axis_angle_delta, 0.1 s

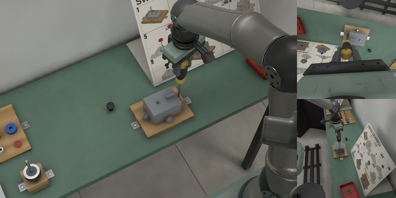R 450 32 213, 0 -2 -100, -25 97 -2, 31. Camera -165 480 1331, 44 -25 -86, -47 -88 1

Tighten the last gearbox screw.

position: 0.0 0.0 -0.4; rotation: 0.00 0.00 -1.00 28.5; gripper: 2.5
